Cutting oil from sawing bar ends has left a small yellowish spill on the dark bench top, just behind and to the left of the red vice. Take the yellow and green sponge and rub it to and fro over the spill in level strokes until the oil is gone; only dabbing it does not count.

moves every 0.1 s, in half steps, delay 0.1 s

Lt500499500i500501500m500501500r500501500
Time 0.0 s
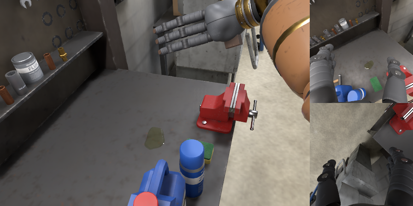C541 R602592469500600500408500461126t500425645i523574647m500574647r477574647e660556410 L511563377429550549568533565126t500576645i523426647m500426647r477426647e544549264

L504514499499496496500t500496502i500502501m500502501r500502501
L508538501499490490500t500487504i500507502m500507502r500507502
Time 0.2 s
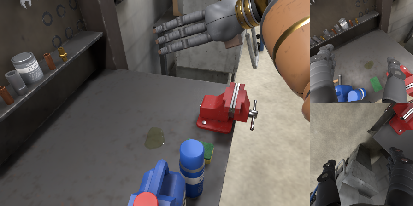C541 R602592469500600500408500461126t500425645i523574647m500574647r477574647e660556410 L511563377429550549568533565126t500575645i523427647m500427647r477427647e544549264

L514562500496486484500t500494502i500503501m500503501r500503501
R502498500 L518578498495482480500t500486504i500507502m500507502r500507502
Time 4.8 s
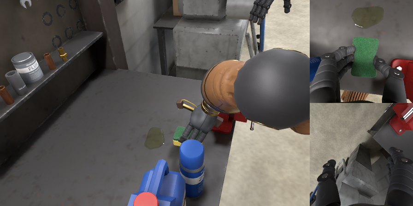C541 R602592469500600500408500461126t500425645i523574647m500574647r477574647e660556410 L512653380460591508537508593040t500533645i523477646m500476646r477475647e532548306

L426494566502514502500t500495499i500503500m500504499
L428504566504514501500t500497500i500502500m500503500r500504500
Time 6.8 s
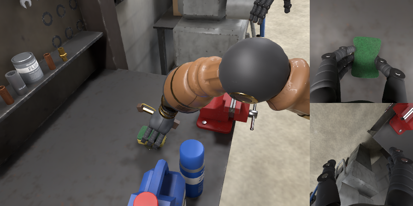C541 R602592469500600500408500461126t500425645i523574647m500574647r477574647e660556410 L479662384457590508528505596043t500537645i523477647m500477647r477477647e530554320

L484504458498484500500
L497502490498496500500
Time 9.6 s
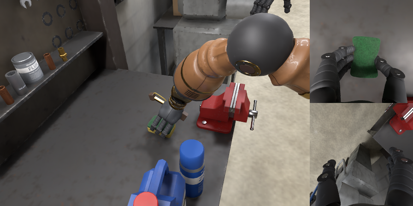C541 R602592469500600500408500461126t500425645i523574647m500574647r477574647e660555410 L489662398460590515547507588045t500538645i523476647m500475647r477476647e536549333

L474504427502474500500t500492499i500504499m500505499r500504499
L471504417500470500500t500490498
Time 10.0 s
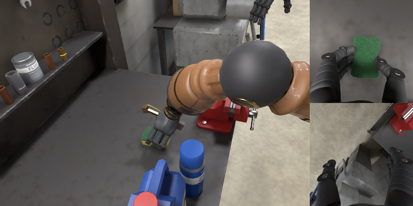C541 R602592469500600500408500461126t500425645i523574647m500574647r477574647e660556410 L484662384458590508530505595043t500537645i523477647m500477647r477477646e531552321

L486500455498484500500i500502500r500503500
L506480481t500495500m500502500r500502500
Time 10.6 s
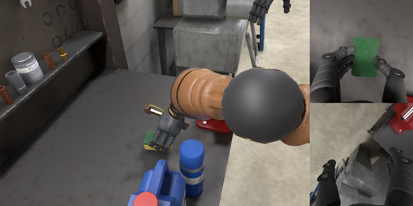C541 R601592469500600500408500461126t500425645i523574647m500574647r477574647e660556411 L490654379457590505525506597044t500537645i523477647m500476647r477476647e529554306

L586472527498510500500t500496499m500502499
L574486523498508500500
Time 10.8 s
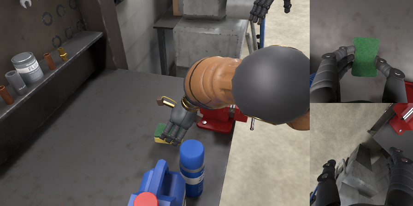C541 R602592469500600500408500461126t500425645i523574647m500574647r477574647e660556410 L500650382456590506529507596044t500538645i523477647m500476647r477475647e532548309

L554494515500506500500t500495499
L529498506500504500500t500492499i500502499m500504499r500504499
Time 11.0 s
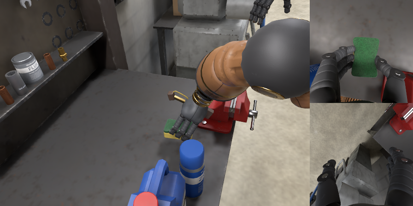C541 R602592469500600500408500461126t500425645i523574647m500574647r477574647e660556410 L508648384456589507531508595045t500538645i523477647m500476647r477475647e536542313

L508498501t500489499i500504499m500505499r500506499
Lt500488498i500505499m500506499
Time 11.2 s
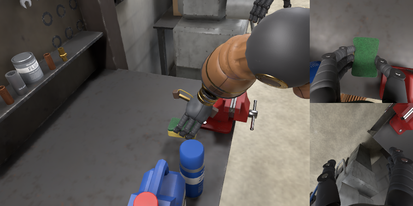C541 R602592469500600500408500461126t500425645i523574647m500574647r477574647e660556410 L510648385455589507532508594044t500537645i523477647m500476647r477475647e538540316

Lt500490498i500504499m500505499
Lt500493499i500502499m500504499r500504499
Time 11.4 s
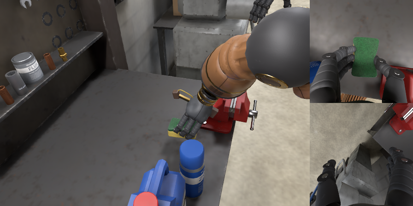C541 R602592469500600500408500461126t500425645i523574647m500574647r477574647e660556410 L510648384456589507532508594040t500535645i523479646m500477647r477476647e538539316

L502498498t500496500i500501500m500502500r500503500
L514502484500500498500t500497500r500502500
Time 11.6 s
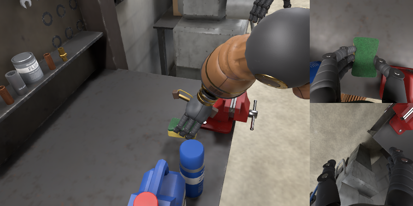C541 R602592469500600500408500461126t500425645i523574647m500574647r477574647e660556410 L510648384456589507532508594040t500535645i523479646m500477647r477477647e538539316

L528508466499498496500i500501500
L538520453499496496500t500497499i500501499m500502499
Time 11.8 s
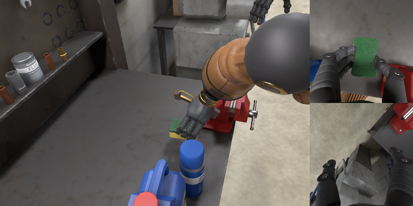C541 R602592469500600500408500461126t500425645i523574647m500574647r477574647e660556410 L512649382457590507532508594042t500536645i523478647m500476647r477476647e537540314

L542530448497496496500
L536538455497498496500
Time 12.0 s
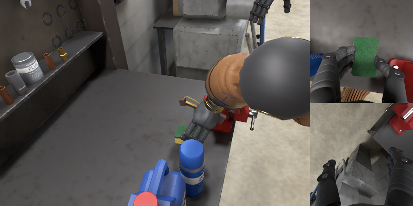C541 R602592469500600500408500461126t500425645i523574647m500574647r477574647e660556410 L516652377458591506531508595043t500537645i523477647m500476647r477475647e534545307

L528540468499498496500i500501500m500502500r500502499
L518534482t500494500i500502500m500503500r500503499
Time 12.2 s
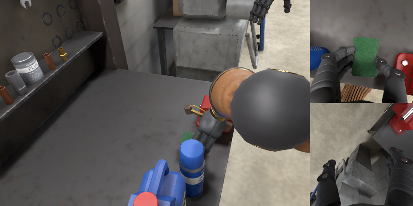C541 R602592469500600500408500461126t500425645i523574647m500574647r477574647e660556410 L521657372460591506530507595044t500538645i523477646m500476647r477475647e529555300

L509526489498498498500t500492499i500503500m500504499r500504499
L505514493t500491499r500505499
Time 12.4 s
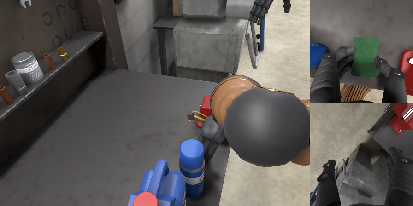C541 R602592469500600500408500461126t500425645i523574647m500574647r477574647e660556410 L521659371460592505530508595044t500538645i523477647m500476647r477475647e529556299

Lt500492499
Lt500494499i500502499r500504499
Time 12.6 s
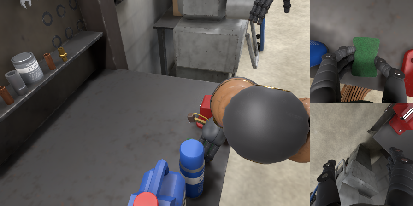C541 R602592469500600500408500461126t500425645i523574647m500574647r477574647e660556410 L522661370460592504530508595042t500536645i523478647m500476647r477476647e528556300

L500500500t500495499m500502499r500503499
Lt500496500i500501500m500502500
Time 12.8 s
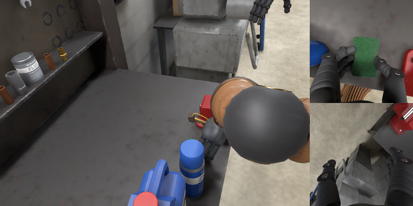C541 R602592469500600500408500461126t500425645i523574647m500574647r477574647e660556410 L522661370460592505530508595042t500536645i523478646m500476646r477476647e529556301

hold
Lt500496500i500501500m500502500r500502500
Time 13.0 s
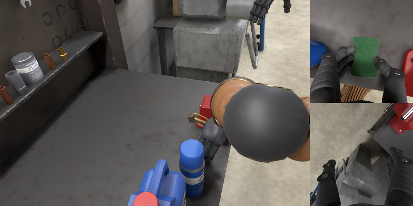C541 R602592469500600500408500461126t500425645i523574647m500574647r477574647e660556410 L522661370460592504530508595044t500537645i523477647m500476647r477475647e529556301

Lt500501500i500494501m500495501r500495501
Lt500510500i500481501m500482501r500482501
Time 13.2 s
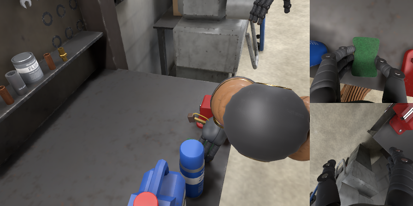C541 R602592469500600500408500461126t500425645i523574647m500574647r477574647e660556410 L522661370460592504530508595046t500538646i523475647m500474647r477474648e529556301

Lt500516499i500473499m500474499r500474499
Lt500515499i500475498m500476498r500477498
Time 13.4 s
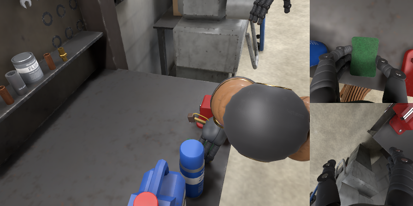C541 R602592469500600500408500461126t500425645i523574647m500574647r477574647e660556410 L522661370460592504530508595060t500543646i523465648m500465648r477465648e529556301

Li500486498m500486498r500486498
Lt500505499
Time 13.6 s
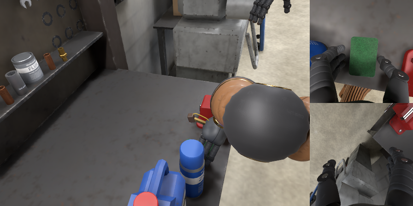C541 R602592469500600500408500461126t500425645i523574647m500574647r477574647e660556410 L522661370460592504530508595087t500553645i523448646m500448647r477448647e529556301

Lt500502500i500499500m500499500r500499500
hold
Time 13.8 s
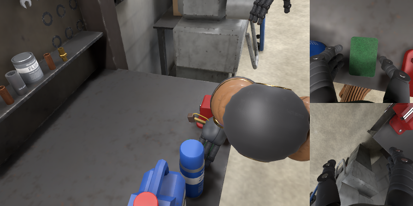C541 R602592469500600500408500461126t500425645i523574647m500574647r477574647e660556410 L522661370460592504530508595090t500555645i523447646m500447646r477447646e529556301

hold
L500496500
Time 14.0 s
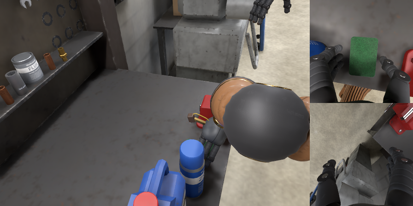C541 R602592469500600500408500461126t500425645i523574647m500574647r477574647e660556410 L522661370460592504530508595090t500555645i523447646m500447646r477447647e529556301

L502476500
L504454499
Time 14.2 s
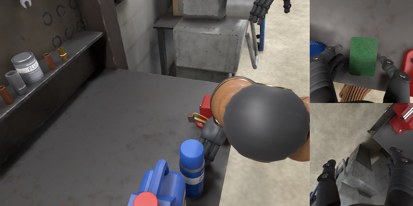C541 R602592469500600500408500461126t500425645i523574647m500574647r477574647e660556410 L522659370460592504530508595090t500555645i523447646m500447646r477447647e529556299

L510432497500498502500
L516418496
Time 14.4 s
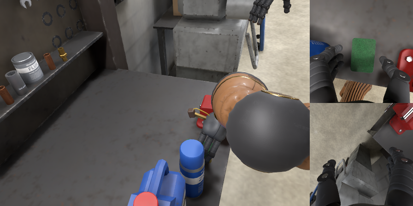C541 R602592469500600500408500461126t500425645i523574647m500574647r477574647e660556410 L522654370460592504529508595090t500555645i523447646m500447646r477447647e529556297

L522416495498498502500
L526422497496496503500
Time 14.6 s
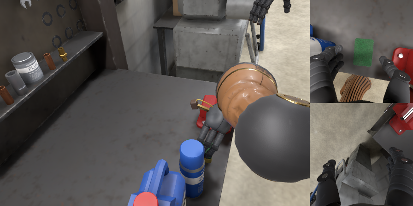C541 R602592468500600500408500461126t500425645i523574647m500574647r477574647e660556410 L525642370459591504528508596090t500555645i523447646m500447646r477447647e532551292

L526434497
L524448497
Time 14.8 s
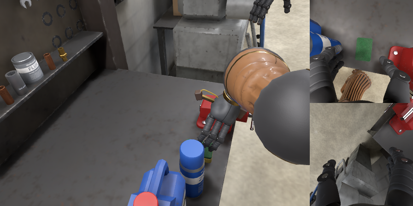C541 R602592469500600500408500461126t500425645i523574647m500574647r477574647e660556410 L527636369458591502527510596090t500555645i523447646m500447646r477447647e534546293

L514470496
hold
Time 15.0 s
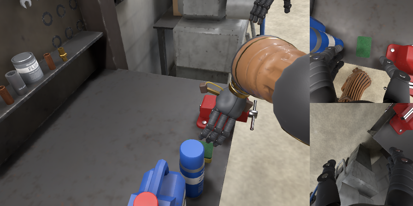C541 R602592469500600500408500461126t500425645i523574647m500574647r477574647e660556410 L530631369458591502527510596090t500555645i523447646m500447646r477447647e539540292

L498500498
hold
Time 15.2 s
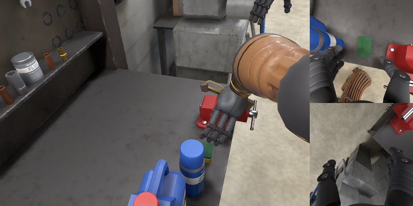C541 R602592468500600500408500461126t500425645i523574647m500574647r477574647e660556410 L529631369459591502527510596090t500555645i523447646m500447646r477447647e539540292

hold
hold
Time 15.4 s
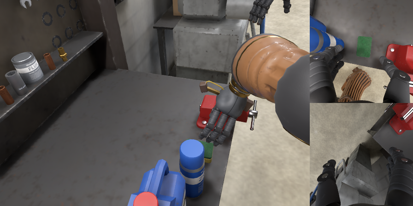C541 R601592469500600500408500461126t500425645i523574647m500574647r477574647e660556410 L529631369459591502527510596090t500555645i523447646m500447646r477447647e539540292

L502498500
L502498500
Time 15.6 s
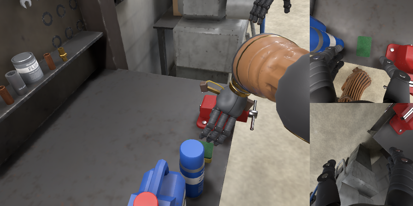C541 R602592469500600500408500461126t500425645i523574647m500574647r477574647e660556410 L530631369459591502527510596090t500555645i523447646m500447646r477447647e539540292

hold
hold
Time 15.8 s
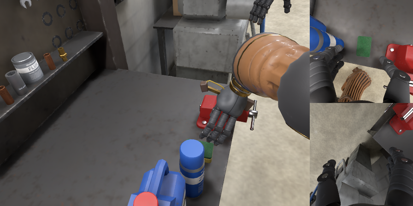C541 R602592469500600500408500461126t500425645i523574647m500574647r477574647e660556410 L530631369459591502527510596090t500555645i523447646m500447646r477447647e539539292

hold
hold
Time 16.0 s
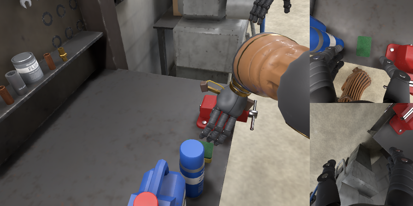C541 R602592469500600500408500461126t500425645i523574647m500574647r477574647e660556410 L530631369459591502527510596090t500555645i523447646m500447646r477447647e539539293

hold
hold
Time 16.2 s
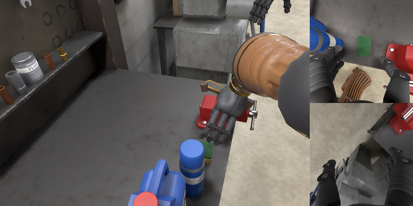C541 R602592469500600500408500461126t500425645i523574647m500574647r477574647e660556410 L530631369459591502527510596090t500555645i523447646m500447646r477447647e539539293

hold
hold
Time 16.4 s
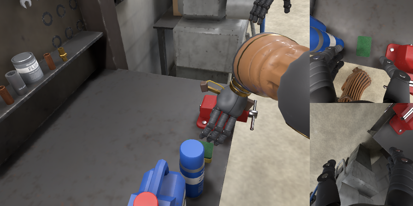C541 R602592469500600500408500461126t500425645i523574647m500574647r477574647e660556410 L530631369459591502527510596090t500555645i523447646m500447646r477447647e539539292

hold
L500498500
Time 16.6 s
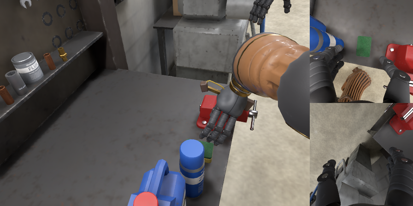C541 R602592469500600500408500461126t500425645i523574647m500574647r477574647e660556410 L530631369459591502527510596090t500555645i523447646m500447646r477447647e539539292

hold
hold
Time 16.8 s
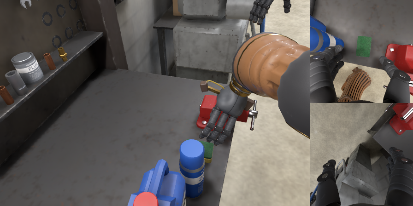C541 R602592469500600500408500461126t500425645i523574647m500574647r477574647e660556410 L530631369459591502527510596090t500555645i523447646m500447646r477447647e539539293

hold
hold
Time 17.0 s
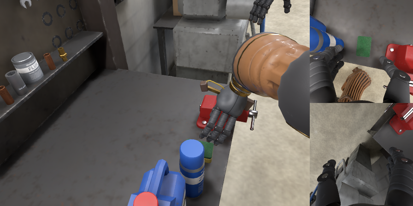C541 R602592469500600500408500461126t500425645i523574647m500574647r477574647e660556410 L530631369459591502527510596090t500555645i523447646m500447646r477447647e539539293

done
